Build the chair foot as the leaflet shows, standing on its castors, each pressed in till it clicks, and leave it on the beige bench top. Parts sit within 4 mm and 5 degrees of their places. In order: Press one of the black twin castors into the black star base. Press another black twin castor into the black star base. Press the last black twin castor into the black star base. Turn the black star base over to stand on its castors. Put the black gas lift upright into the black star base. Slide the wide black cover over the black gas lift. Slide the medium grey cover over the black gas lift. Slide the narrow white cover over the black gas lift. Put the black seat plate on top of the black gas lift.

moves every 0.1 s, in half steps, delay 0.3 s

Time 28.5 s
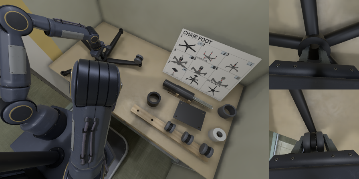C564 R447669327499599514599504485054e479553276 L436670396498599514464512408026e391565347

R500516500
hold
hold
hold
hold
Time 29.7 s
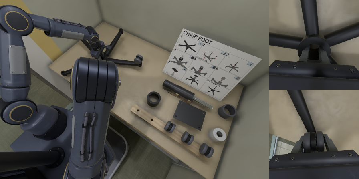C564 R447673328498599514599504485054e477555278 L436671396498599513464512408026e391565347

hold
R498496496
R499472494
R499440489
R503412483500502500500
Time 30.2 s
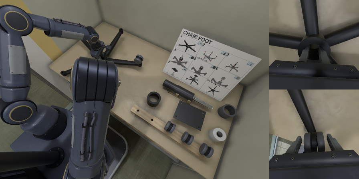C564 R446673328498599514599504485074e477555279 L437670396498599514464512408026e391565347

R509402478497506499500
R541422465496510500500
R573456453496514500500
R595484444494516501500
R603494443496514500500
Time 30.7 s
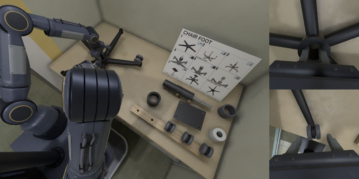C564 R448654324499599513598503483074e480548267 L436670396498599514464512408026e391565347

R607500441496514500500
R605500442496514500500
R607502441496514500500
R605502442496512500500
R605500442496514500500
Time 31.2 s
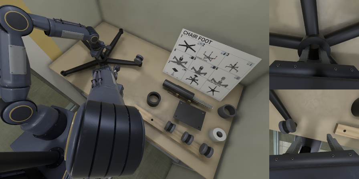C564 R473650311500600510595503470074e490543248 L437670396498599514464512408027e391565347

R603500443496514500500
R603500443496514500500
R603500443496514500500
R605500442496514500500
R607500441496512500500
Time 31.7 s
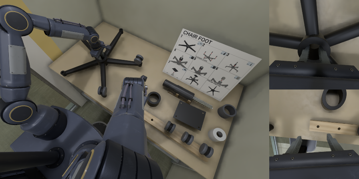C564 R500650296500600506591503459074e494542233 L437670396498599514464512408027e391565347

R607500441496514500500e520508481
R605500442495514498500
R597510444495512498500
R585520450496510500500
R562530463
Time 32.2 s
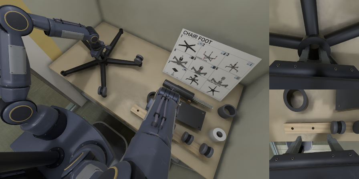C564 R527650282499600502585502448074e497543226 L437670396498599514464512408027e391565347

R539532474
R520522486
R505510493
R499502498
hold
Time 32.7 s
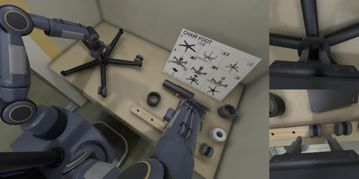C564 R544655272499600500582500443074e504547227 L437670396498599514464512408027e391565347

hold
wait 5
R499526498
R499554498
R499572498
R499572498
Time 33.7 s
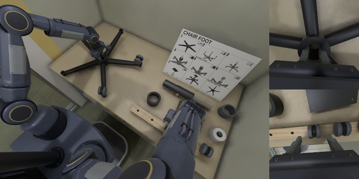C564 R545656272500600500582500443074e504548227 L437670396498599514464512408027e391565347

R499560498
R498546496
R498526496
R499510498
hold
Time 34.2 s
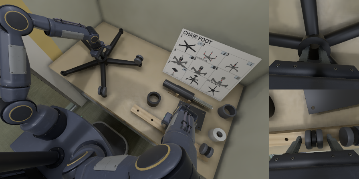C564 R545671272500600500582500443074e512554233 L437670396498599514464512408027e391565347

R499500498502500499460
R499500498502500499460
R499500498500500500460
hold
R499500498500500500460
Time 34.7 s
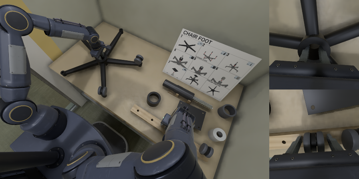C564 R545675272500600500582500443074e513555234 L437670396498599514464512408027e391565347

R499500498500500500460
R499502498500500500490
R499502498500500500490
R499502498500500500490
hold
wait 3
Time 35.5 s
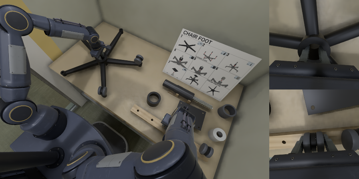C564 R545674272500600500582500443054e513555234 L437670396498599514464512408027e391565347

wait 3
R498472496 L501478497503490496500
R499442498502498499500 L501468497502478495500
R497412499502496499500 L501466497502464490500
R493402504502492499500 L499478498500454491500
R469410518504488500500 L499486498499450489500
R442434531504486500500 L501488497499450489500
R416466543503486501500 L500490496499450489500
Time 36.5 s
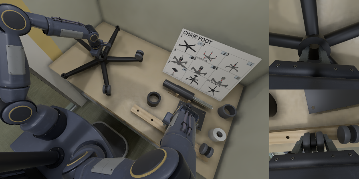C564 R545664272500600500583500444054e508551230 L437667396498599515478514404026e391562345

R404488549503488501500 L499490498501450488500
R398502552504488500500 L501490497501452488500
R395502554504488500500 L501490497501452488500
R395502554504488500500 L500490496499452489500
R398504555504488500500 L499492498499452489500
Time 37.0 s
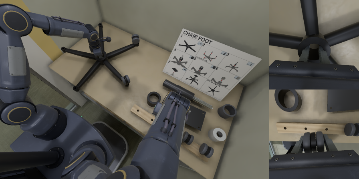C564 R530650281500600503589501454054e498544225 L437666396498599515526515405026e394561342

R399504552504488500500 L501496497502456490500
R397504553504488500500 L501502497502462490500
R397502553503488501500 L501508497501472493500
R399502552503488501500e498506550 L499510498501484493500
R399502554504488500500 L501504497
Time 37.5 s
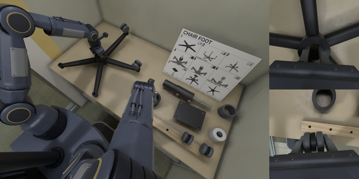C564 R503650295500600507593502463054e495542231 L437667396498599515567512427027e398560341

R398504552504488500500 L499496498501500497500
R397502553504488500500 L502490499
R399502554504488500500
R399502552505488502500
R402506550505488502500
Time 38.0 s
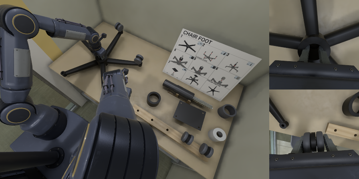C564 R477651309500600509596503474054e493544245 L437670396498599514578510438026e400562341

R414522547504490500500
R433540540503492501500
R460548527
R482546513
R496528502502500499500
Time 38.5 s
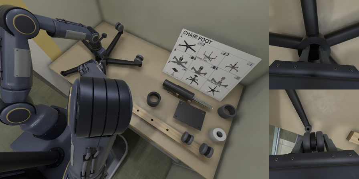C564 R452653323499599512599503484054e484547262 L437670396498599514578510438027e400562341

hold
R501500497
hold
hold
hold
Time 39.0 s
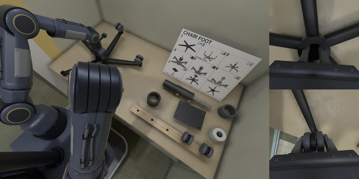C564 R447662327498599513599504486054e480550271 L437670396498599514578510438027e400562341

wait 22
R499512494
R501522493
R500524496
R499520498
R500518500
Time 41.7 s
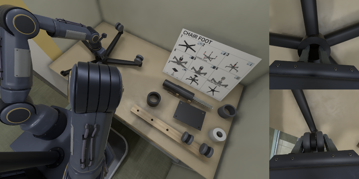C564 R447662327498599513599504486054e480551272 L437670396498599514578510438027e400562341

R500514500
R500512500
R499514498
R499520498
R498524501
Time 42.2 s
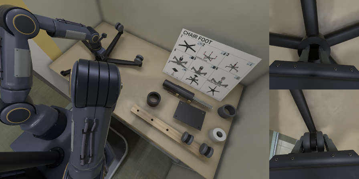C564 R447667327498599513599504486054e479553275 L437670396498599514578510438027e400562341

R498526501
R498524501
R500516500 L501490497503500496500
R499514498 L501490497
hold
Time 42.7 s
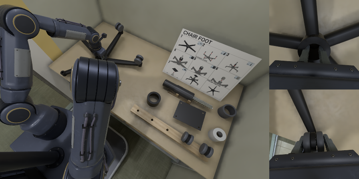C564 R447672327498599513599504486054e478555279 L437670396498599514578510438027e400562341

hold
hold
hold
R498508496e507508505
R496504497500500500520e507504501
Re503502501
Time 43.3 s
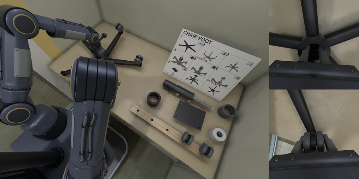C564 R447673328498599513599504486054e477555279 L436671396498599514578510438027e400562341

R496502497
hold
hold
hold
R501496497
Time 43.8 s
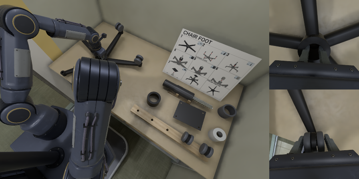C564 R446673328498599513599504486067e478556279 L437670396498599514577510437027e400562341

R501472493
R501442488
R502412486500502500500
R510402480498506501500
R539420465496508502500
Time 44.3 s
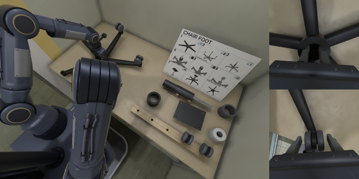C564 R446669327498599513599504486074e479555277 L436670396498599514577510438027e400562341

R572456451496510500500
R594482443496512500500
R602494439496512500500
R605500437496512500500
R606502439497512499500
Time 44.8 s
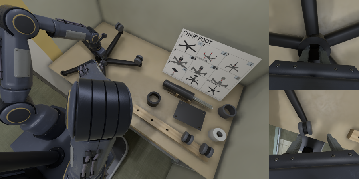C564 R457651319499599511598504480074e485546259 L437670396498599514577510438027e400562341

R604502440497512499500
R604500440496512500500
R602500441496510500500
R604500440497512499500
R602500439497512499500
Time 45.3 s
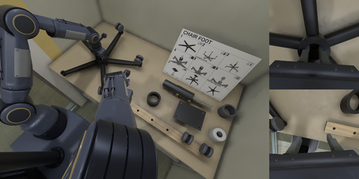C564 R484650304499600509595503469074e493543241 L437670396498599514577510438027e400562341

R602500441496510500500
R604500440496510500500
R604500440497512499500
R602500439497512499500
R606500439497512499500
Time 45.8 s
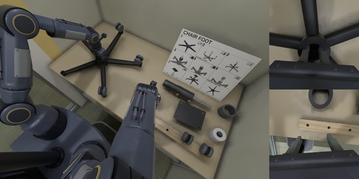C564 R511650289499600506592503460074e495542228 L437670396498599514577510438027e400562341

R601500442496510500500
R602500439495512498500
R601500442497512499500
R601502442497510499500
R599510443497510499500e542526499
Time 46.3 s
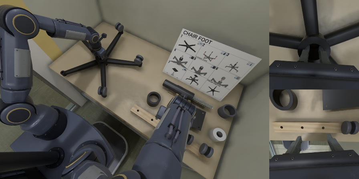C564 R538650274499600503587502451074e498544224 L437670396498599514577510438027e400562341

R584520450497508499500
R562530458
R537532475499502498500
R516522488
hold
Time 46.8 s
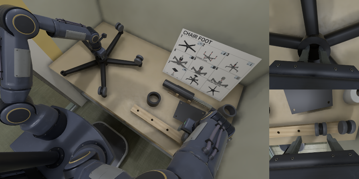C564 R562652260499600500583501444074e507550224 L437670396498599514577510438027e400562341

hold
hold
R499500498
hold
hold
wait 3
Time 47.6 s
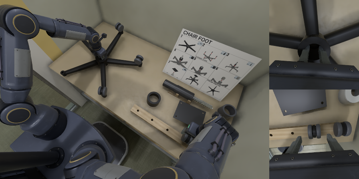C564 R565656258500600500582500443074e511552224 L437670396498599514577510438027e400562341

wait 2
R499528498
R499554498
R498572496500498500500
R499568498
R497562499
R497548499
R499528498
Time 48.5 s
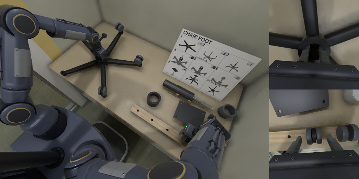C564 R565666258500600500583500444074e514556226 L437670396498599514577510438027e400562341

hold
hold
R498500496500500500460
R498500496500500500460
R499500498500500500460
hold
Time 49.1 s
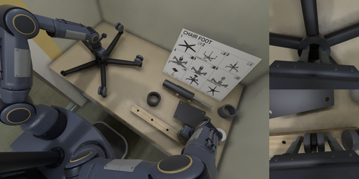C564 R566674258500600500583500444074e519560229 L437670396498599514577510438027e400562341

R497502499500500500460
R497502499500500500460
R497502499500500500490
R499502498500500500490
R499502498500500500490
hold
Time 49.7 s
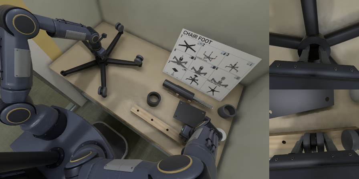C564 R566674258500600500583500444054e519560229 L437670396498599514577510438027e400562341

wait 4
R499472498 L499478498503490496500
R499442498 L499466498504478494500
R497412499502496499500 L501466497503464492500
R492400502503492501500 L499476498502454490500
R469408518504490500500 L501484497502450490500
R441432533504490500500 L500488500503450488500
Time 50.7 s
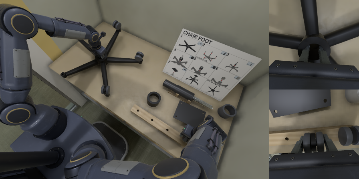C564 R566667258500600500583500444054e516558227 L437667396498599515584510446027e400560340

R416466546502490499500 L501490497503452488500
R403490552503490501500 L499490498501452488500
R399502554503490501500 L501488497501452488500
R398502555504490500500 L500490500504452489500
R397502557504488500500 L501490497504452489500
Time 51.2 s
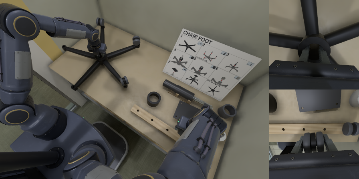C564 R552650266501600502587501451054e504547223 L436666396497599515599504491027e404559337

R400502556504490500500 L499492498502454490500
R399502554503490501500 L501494497502456490500
R398502555503490501500 L500500500505460491500
R399502554503490501500 L499506498505474491500
R400504556504490500500 L499510498504486494500
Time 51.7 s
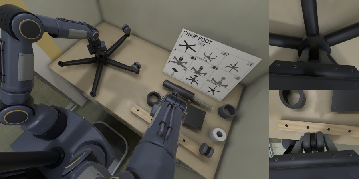C564 R527650281500600505591502460054e497543223 L437667396497599514593497537027e407559335

R398502556504490500500 L501504497
R398502555503490501500 L500496500502500499500
R398502555503490501500 L500488500
R399502554504490500500
R398502555504490500500e494508556
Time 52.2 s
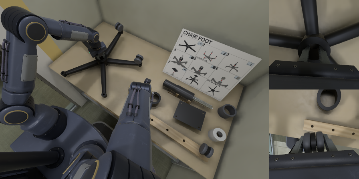C564 R501651295500600508595503468054e495542230 L437670396498599514584494554027e410561335

R396502555504490500500
R402502555503490501500
R398502556503490501500
R400502556504490500500
R401506553504490500500
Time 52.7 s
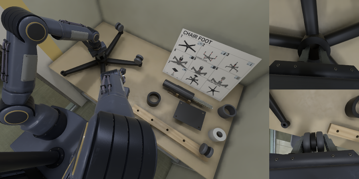C564 R475651310499599510597503476054e493544244 L437670396498599514584494554027e410561335

R414522547504492500500
R429540541503494501500
R458548527503496501500
R482544513
R497528504
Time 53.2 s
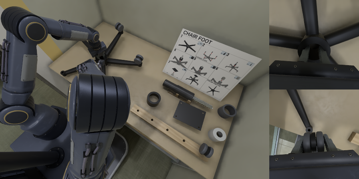C564 R450654324499599512599503484054e484547262 L436670396498599514584494554027e410561335

hold
hold
hold
hold
hold
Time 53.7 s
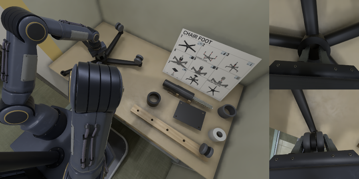C564 R447662327498599513599504486054e480551272 L436670396498599514584494554027e410561335

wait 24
R497510495
R498520492
R497524495
R499520498
R500516500
R500514500
R500514500
